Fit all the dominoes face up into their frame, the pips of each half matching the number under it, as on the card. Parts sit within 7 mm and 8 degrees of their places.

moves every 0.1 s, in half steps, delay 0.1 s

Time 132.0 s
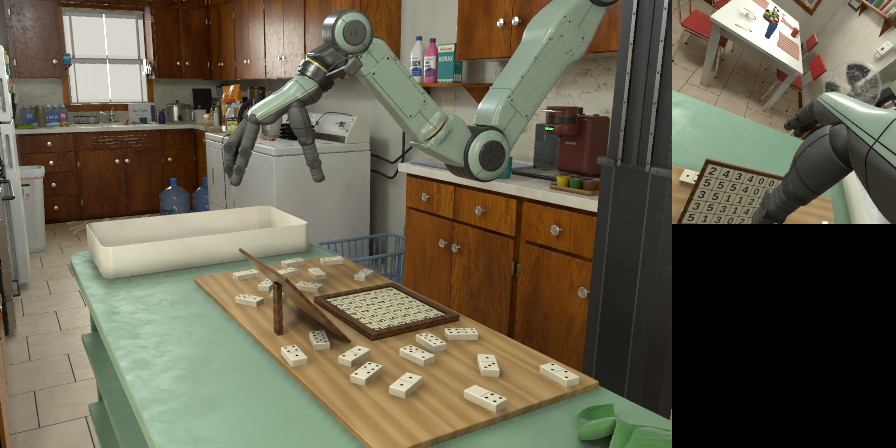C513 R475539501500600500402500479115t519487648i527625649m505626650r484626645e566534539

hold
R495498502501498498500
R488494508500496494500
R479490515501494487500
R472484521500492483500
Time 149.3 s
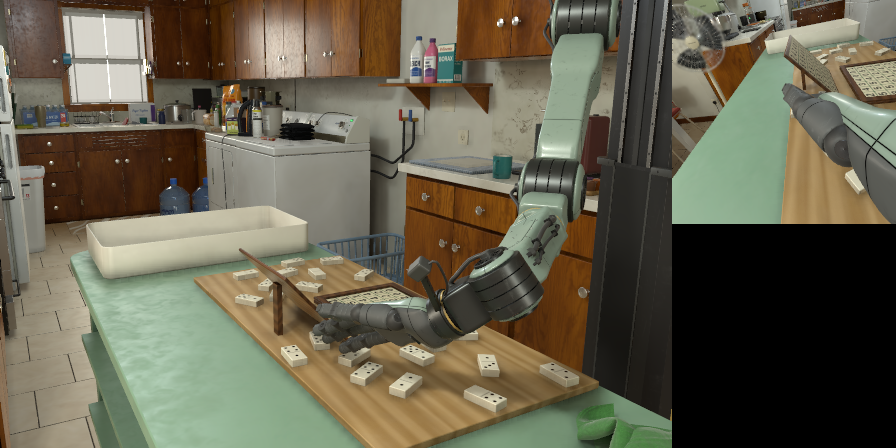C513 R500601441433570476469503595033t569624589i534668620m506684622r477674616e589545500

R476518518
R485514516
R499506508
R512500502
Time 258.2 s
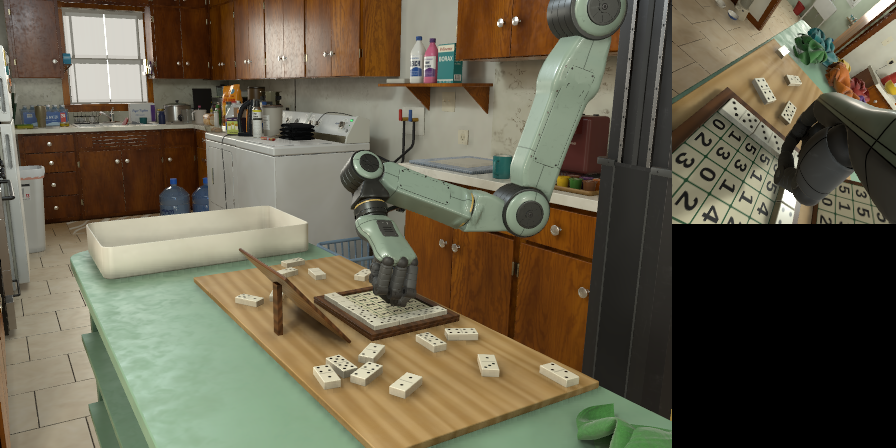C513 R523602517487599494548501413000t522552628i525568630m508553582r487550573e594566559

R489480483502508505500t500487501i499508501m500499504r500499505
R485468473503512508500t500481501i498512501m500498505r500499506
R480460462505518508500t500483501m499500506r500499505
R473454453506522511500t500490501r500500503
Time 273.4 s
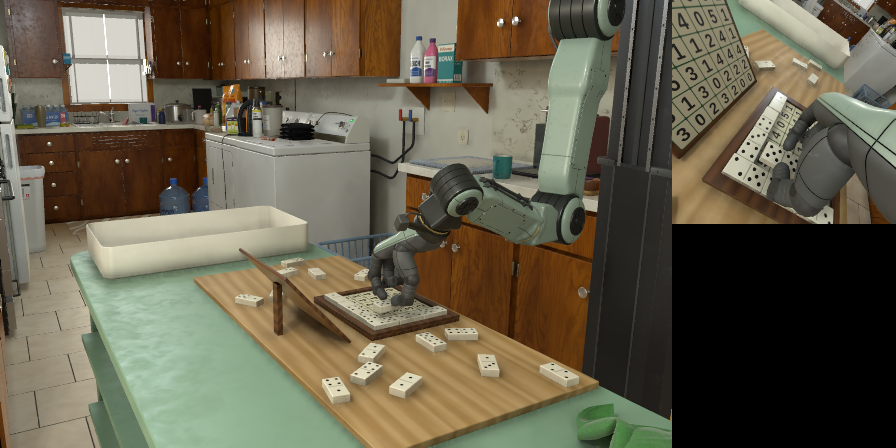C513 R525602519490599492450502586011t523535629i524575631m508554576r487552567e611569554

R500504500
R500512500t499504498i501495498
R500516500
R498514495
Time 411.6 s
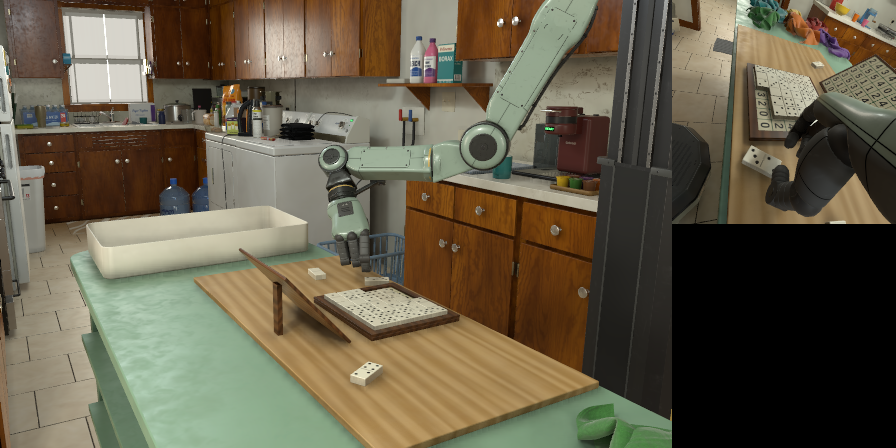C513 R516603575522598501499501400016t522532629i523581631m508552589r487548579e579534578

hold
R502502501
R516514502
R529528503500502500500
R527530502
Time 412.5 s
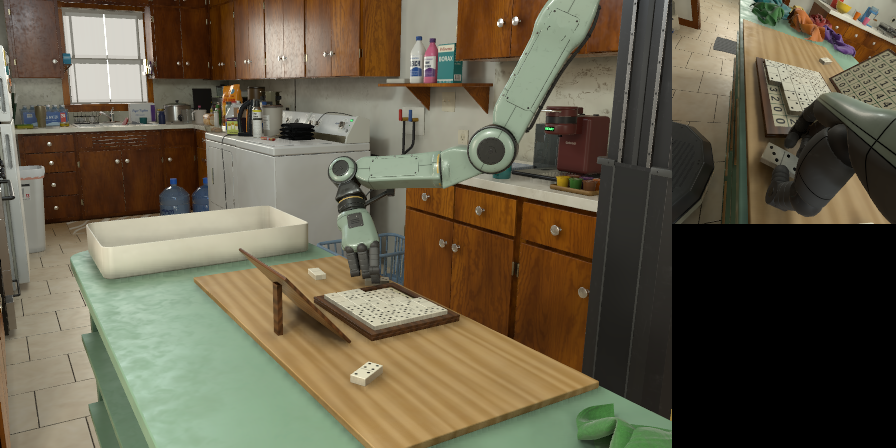C513 R521609575522598501498501400016t522532629i523581631m508552589r487548579e583536577

Rt500502500i500498500
Rt500505500i501494500
hold
Ri501494500
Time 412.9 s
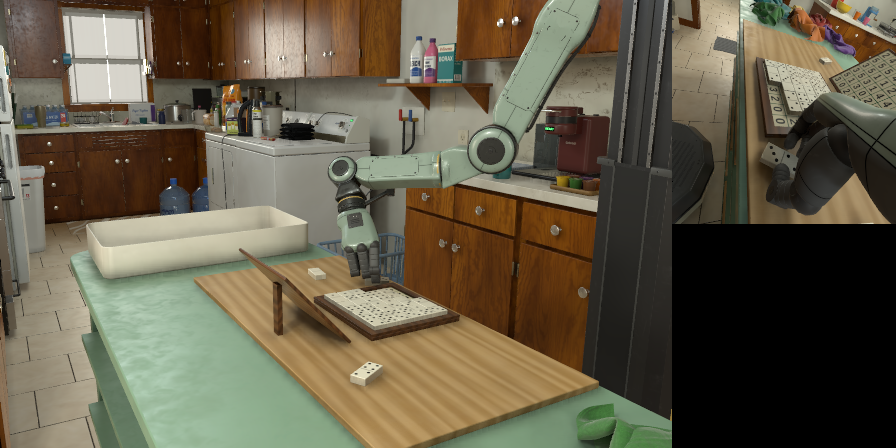C513 R521609575522598501498501400011t522535629i523577631m508552589r487548579e583536577

Rt500500499i500497500
Rt500499499i500497498
Rt500502498i500496497m500500497r500500497
Rm500500496r500500496
R500498500t501505498i501495498
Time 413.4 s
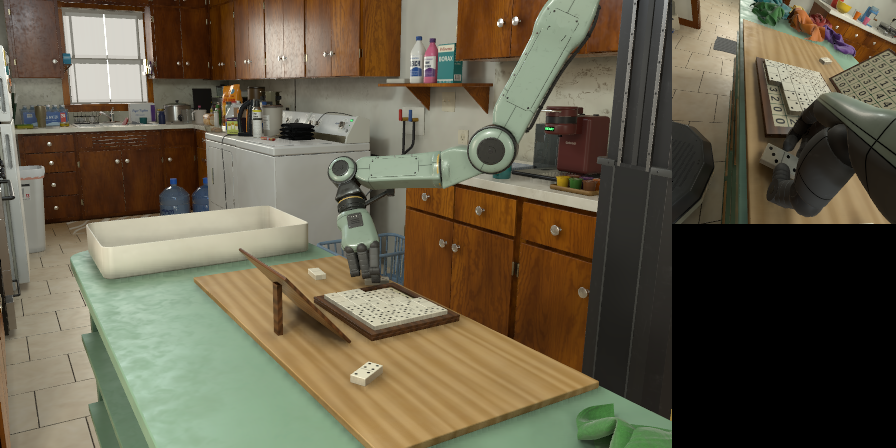C513 R521609575522598501498501400010t522534629i524575631m508552589r487548579e583536577

R500484500t500504498m500500496r500500496
R501470498500502500500m500500496
R504462489500510500500r500500497
R510462480500520500500m500500496r500501497
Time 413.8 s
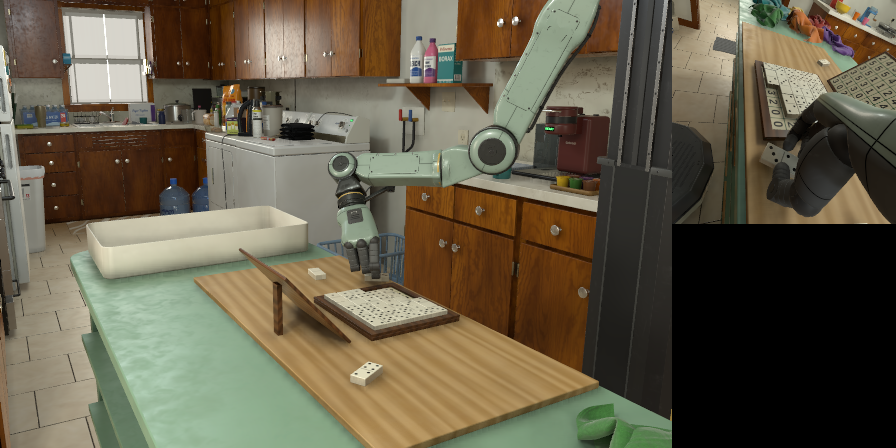C513 R521606575522598501497501400009t523535629i524575631m508552583r487548574e584536577

R515470473500528500500
R517478468498532499500m500500496r500501497
R517488466498536499500
R517494466500538500500m500501497r500501498
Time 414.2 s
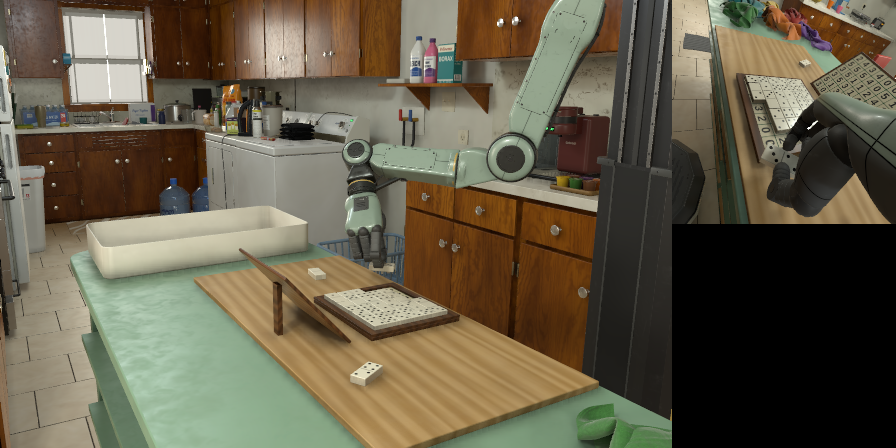C513 R524599569521598496478501402009t523535629i524575631m508552579r487549570e594540573

R520498465500536500500
R520498465498536499500
R520500465498536499500m500501499r500502499
R518502464500536500500
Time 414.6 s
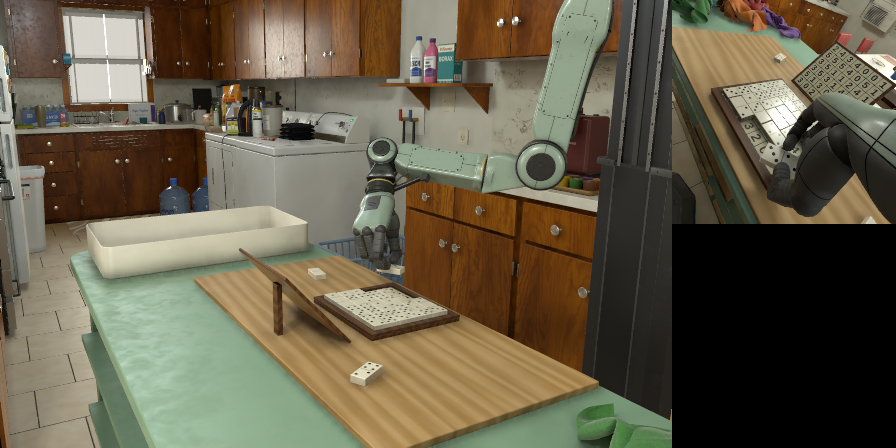C513 R528598561520598490451501413010t523535629i524575631m508553576r487550568e609543568

R518504464500536500500
R520504465499536502500
R519506467499534502500
R518508470500530500500
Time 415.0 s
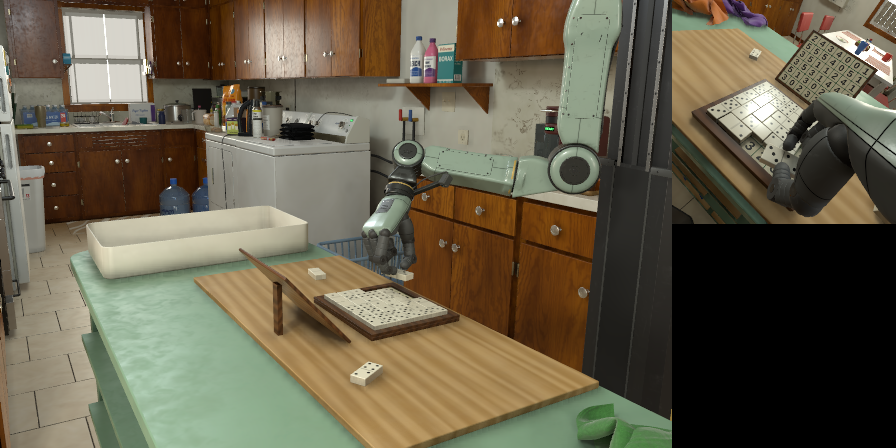C513 R532599553516598485429501430010t523535629i524575631m508554575r487552568e624544563

R514508475500526500500
R511508478499522502500
R508510484499516502500
R508512490500512500500
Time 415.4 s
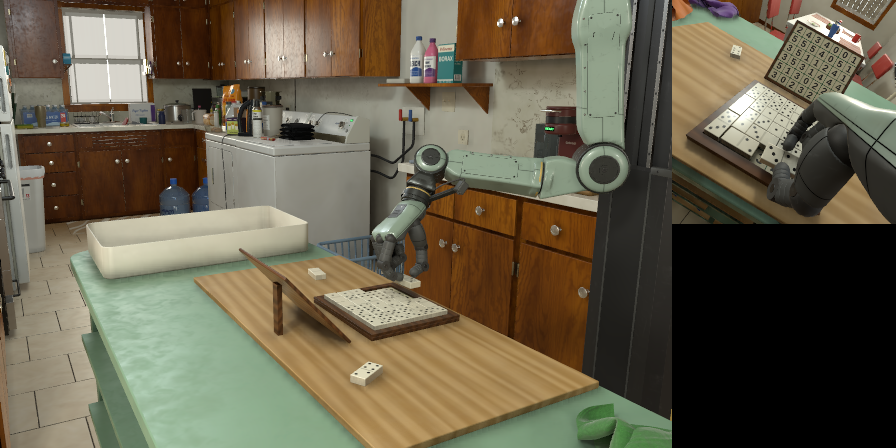C513 R535600547513598482416501446010t523535629i524575631m508554575r487552568e635543561

R504508495
hold
hold
R500502500498500499500
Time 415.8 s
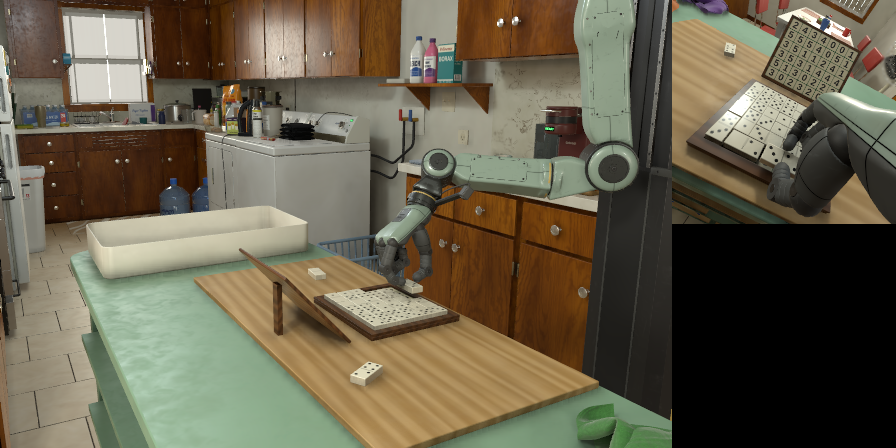C513 R536602546512598481413501451010t523535629i524575631m508554575r487552568e638543561

R500504500497498497500
R500510500
R498516499
R497514492
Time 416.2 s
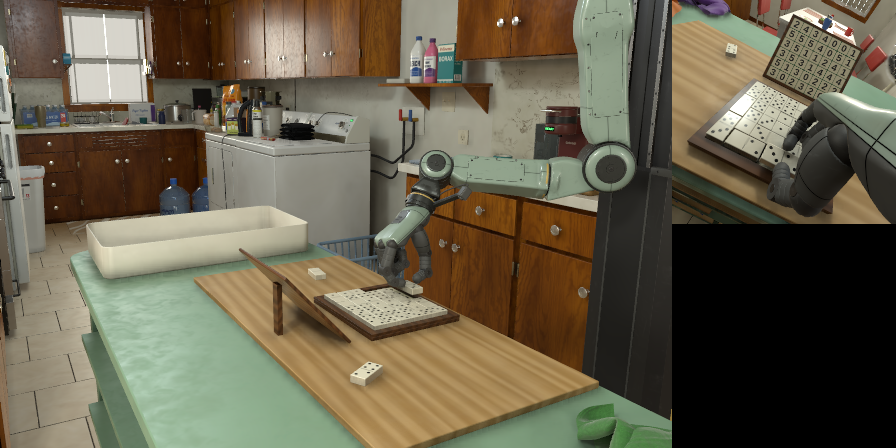C513 R536603545514597480413502450010t523535629i524575631m508554575r487552568e637543561

R494508487
R497508490
R500508496
R501506498
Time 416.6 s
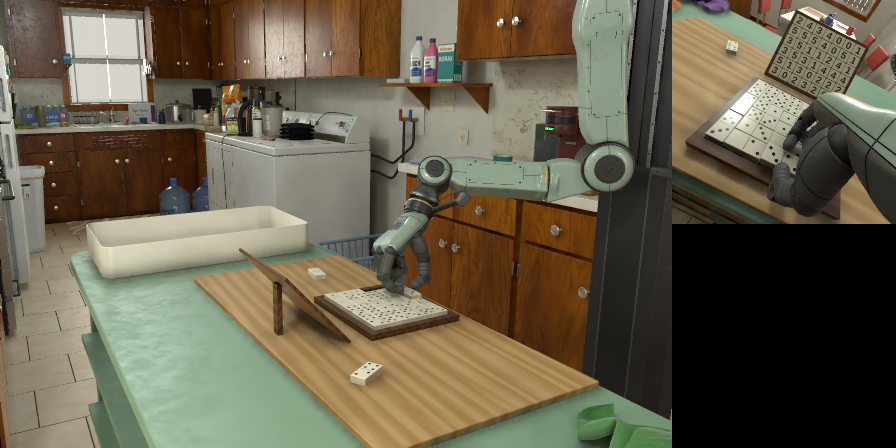C513 R535606544513597480413502450010t522535629i524575631m508554575r487552568e636543561

Rt500503499i500496499
R501498498t500501500i500499500
R501494498t500499500i500501500
R500488500
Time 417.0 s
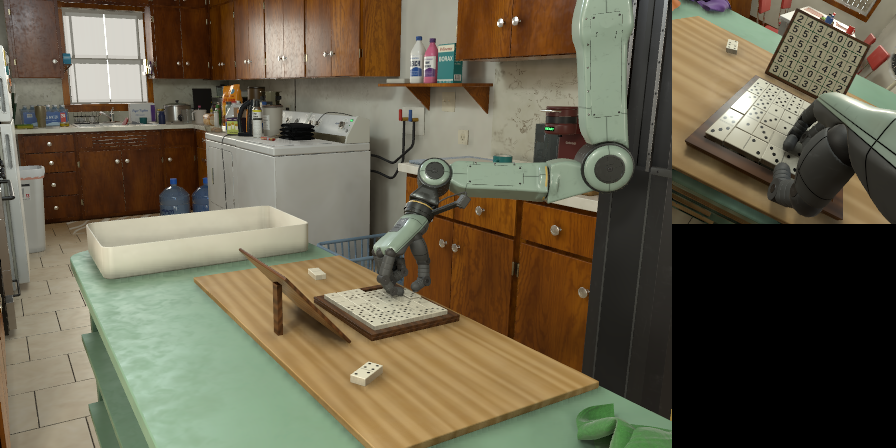C513 R535606543513597480413502450010t522535629i523575631m508554575r487552568e636543561

R500484500t500498500i500502500
R502490501t500496500i499505500m500499506r500498505
Rm500499507r500497508
Rt501499500i500503499m500500507r500497508
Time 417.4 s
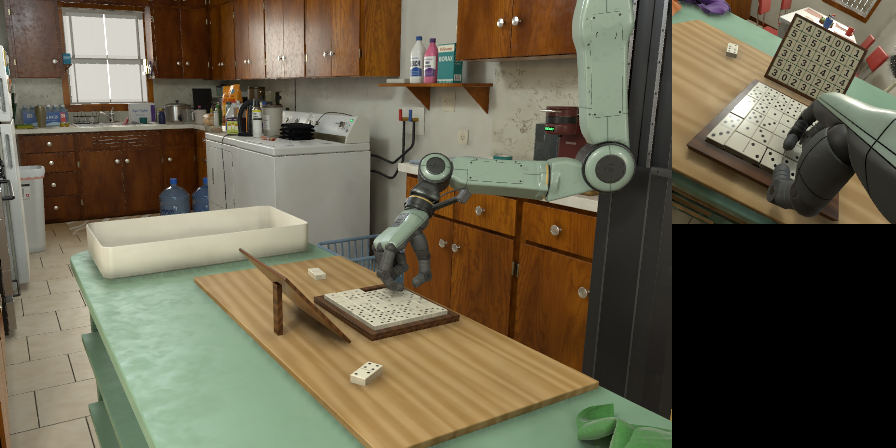C513 R536604543513597480413502450014t522533629i523578631m508554576r487551569e636543561

Rm500500507r500499506
R498498499t500501500m500500506r500500504
R495492492501504498500m500499505r500500503
R490486481503508499500m500499503
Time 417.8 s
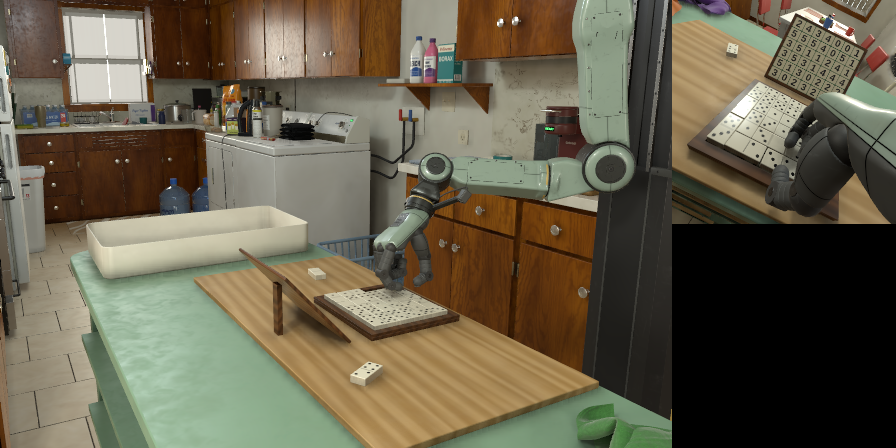C513 R535604543513597480413502450016t522532629i523581630m508553586r487549578e636543561

R483486467504514501500
R479488453504520501500m500500501
R478490442504524501500
R476492435506528502500
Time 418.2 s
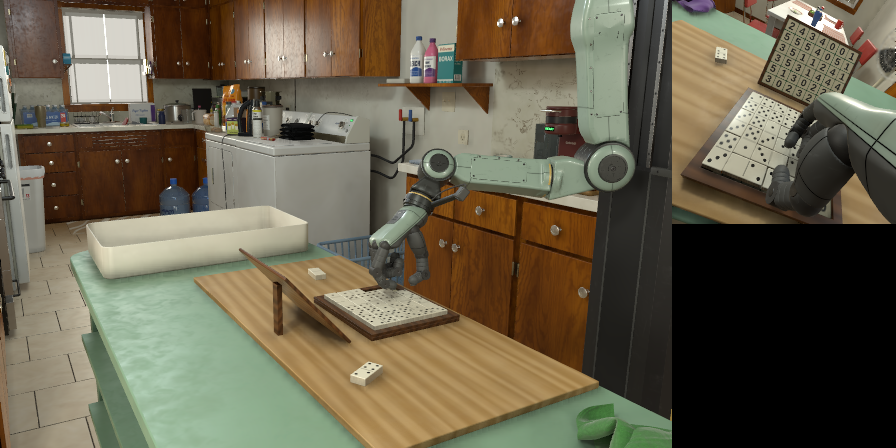C513 R532601536512598481408503460015t522532629i523581630m508552589r487549579e637543564

R479494434506528502500
R481494433506528502500
R483496433506528502500
R484498431506528502500
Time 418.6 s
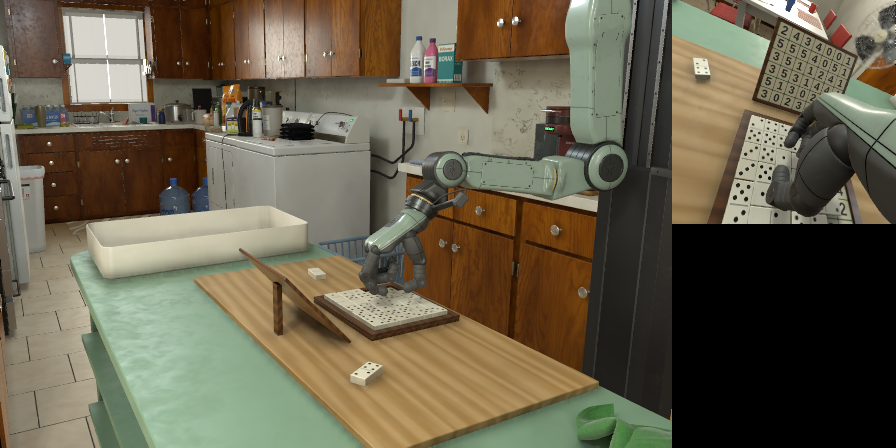C513 R527600522507599485402504480015t522532629i523581630m508552589r487549579e633544567

R484500430506530502500
R486500426508532501500
R485502421508532501500
R484504419506532500500
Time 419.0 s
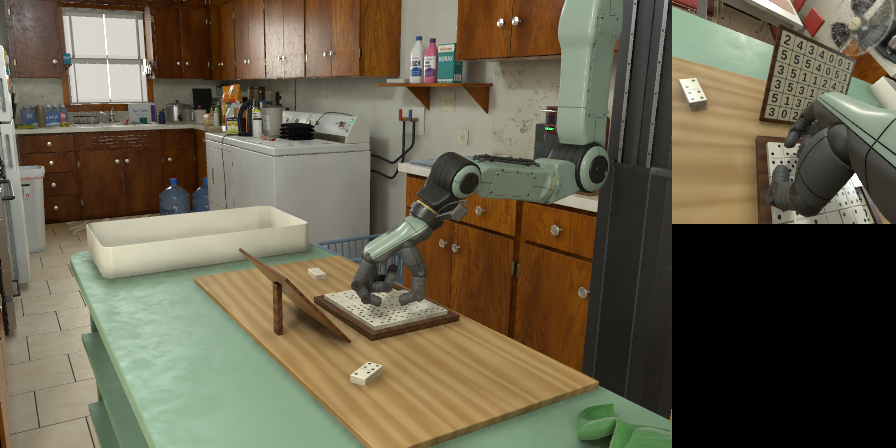C513 R523599506503599489400503504015t522532629i523581630m508552589r487549579e623544565

R484504419506532500500
R484504421507534498500
R483504423507532498500
R481504428505528498500
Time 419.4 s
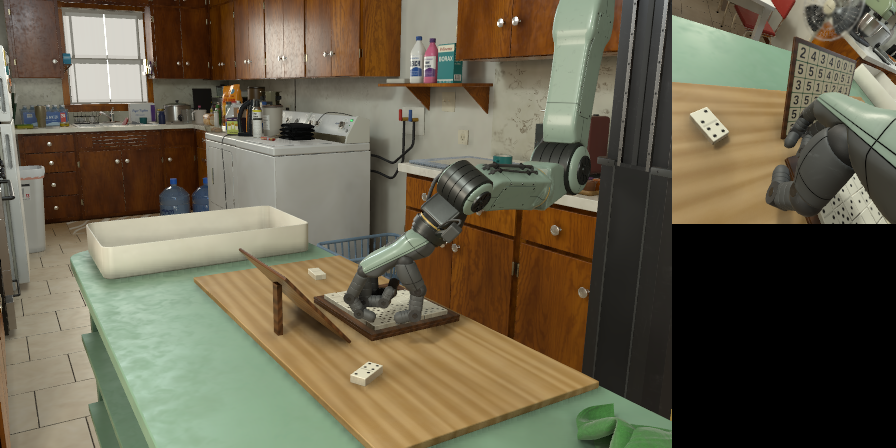C513 R520601488500600495404502529015t522532629i523581630m508552589r487549579e609543550

R482504437505526498500
R482504446503522497500
R485504456503518499500
R489504468503514499500
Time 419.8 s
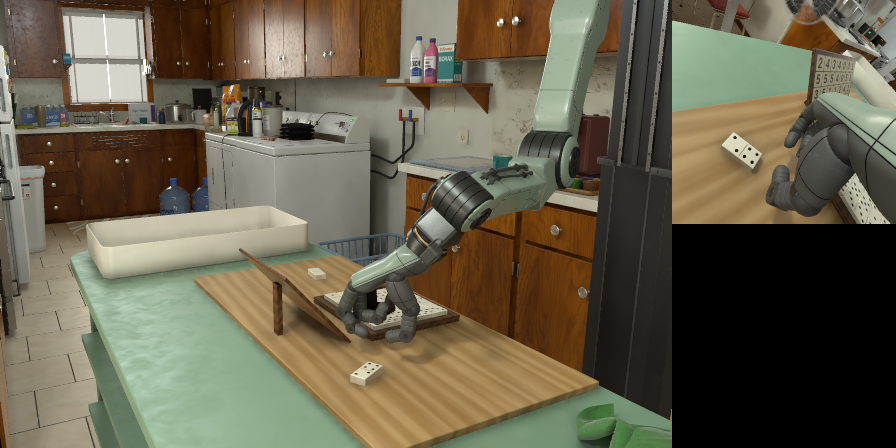C513 R516602474501600499412502548015t522532629i523581630m508552589r487549579e597536532

R493504478501508498500
R496502488
R499500497
hold
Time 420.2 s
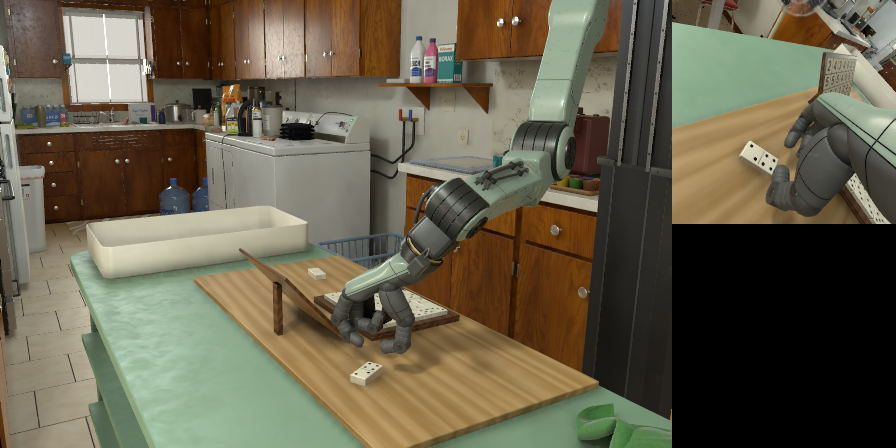C513 R514603469502600500416502554015t522532629i523581630m508552589r487549579e592532524

hold
R494516487499502502500
R487532473
R488532476
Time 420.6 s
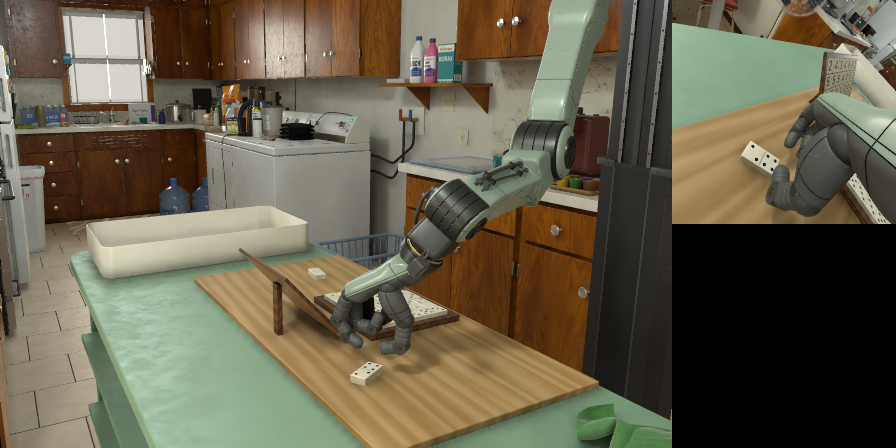C513 R513604468501600499416501554015t522532629i523581630m508552589r487549579e591531523

R492524486
R498512495
hold
hold
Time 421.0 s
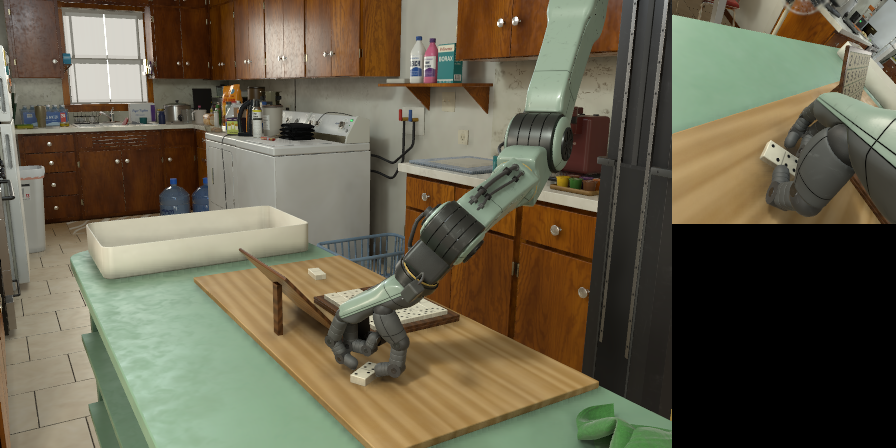C513 R511610464501600499416501555015t522532629i523581630m508552589r487549579e588527518

Rt500502500i500499500
Rt500505500i500495500
hold
Ri500495500
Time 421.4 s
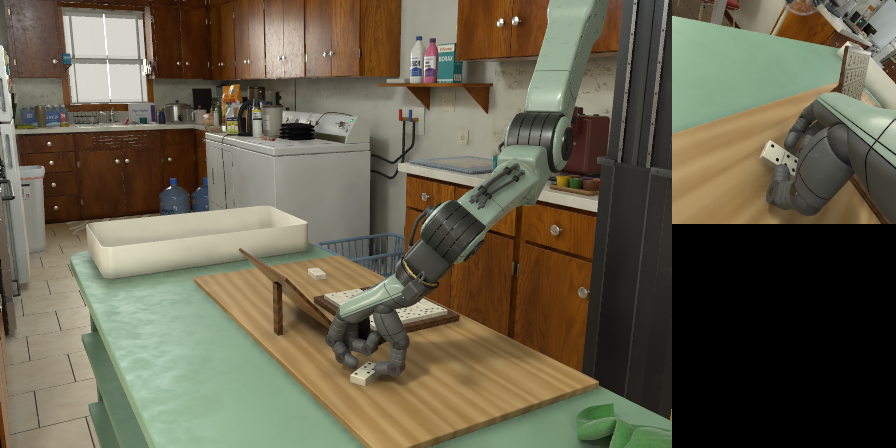C513 R512610464501600499416501555013t522534629i523579630m508552589r487549579e588527518

Rt500502500i500495500
Rt500498499i500499499
Rt501501498i501497498m500500497r500500498
Rt501502498m500500496r500500496
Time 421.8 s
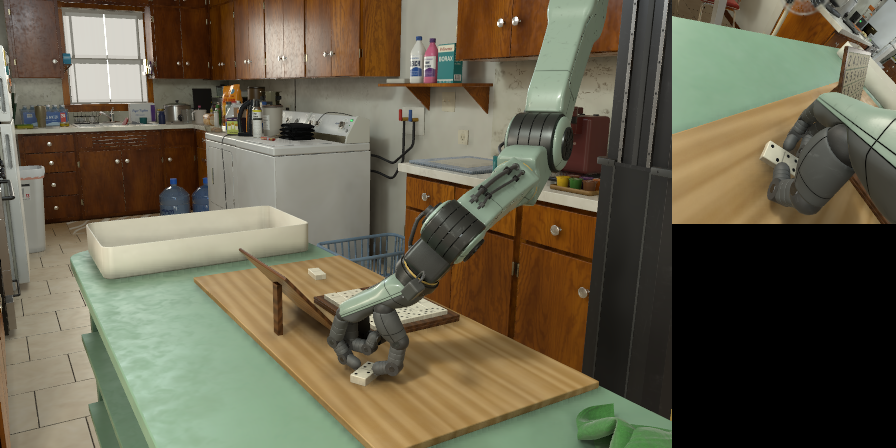C513 R512609464501600499416501555009t522535629i523576631m508552589r487549579e588527518

R500498500t501504499i501496499
R499484502m500500496r500500497
R500468504500496500500t500504499m500500496r500500497
R501460513500488500500t500505498i500495498m500500496r500500497
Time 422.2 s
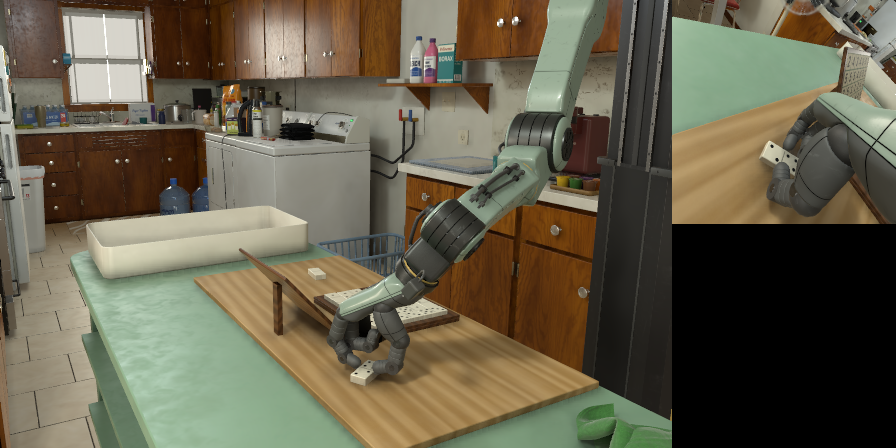C513 R512608464501600499416501555009t523535629i524575630m508552585r487549575e588528518

R502460527500480500500m500500496r500501497
R501468535500472500500m500500496r500501497
R503478542500466500500
R502486544500464500500m500501497r500501497
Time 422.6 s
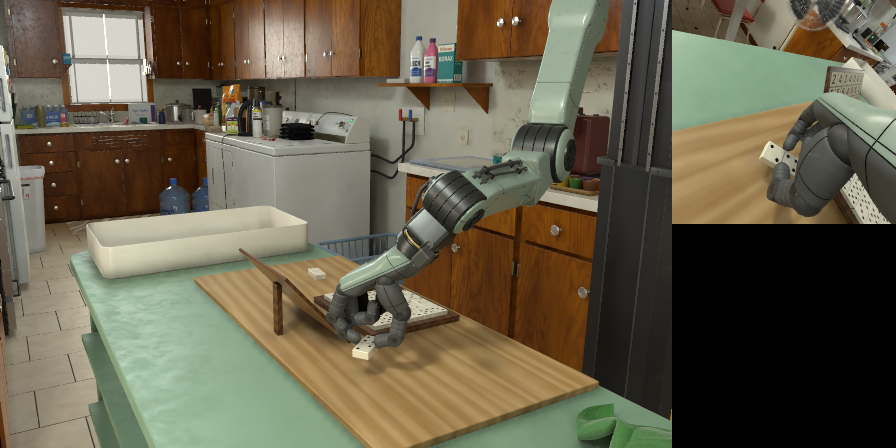C513 R512600469501600499409501542010t523535629i524575631m508552580r487549571e594534528

R502492544500464500500
R502494544499464502500
R504496545499464502500m500501499r500501498
R504496545500462500500
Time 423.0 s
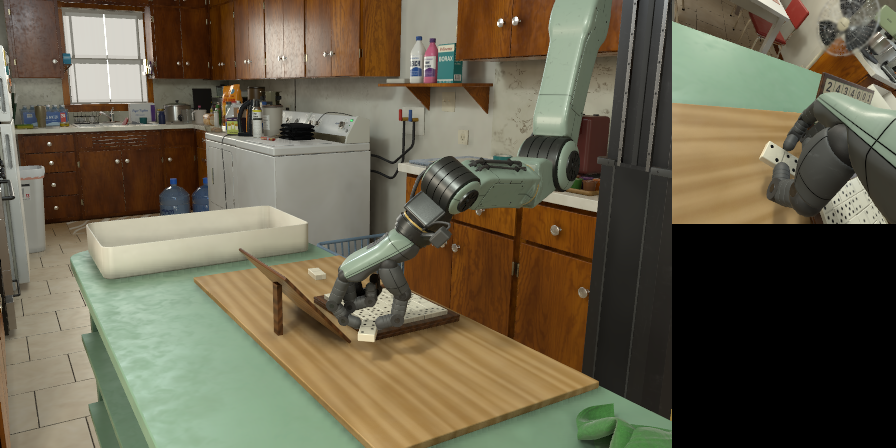C513 R512597479501600500401501515010t523535629i524575631m508553577r487550569e601540542

R502496544500462500500
R502498544500464500500
R502498544500464500500
R502498544500464500500
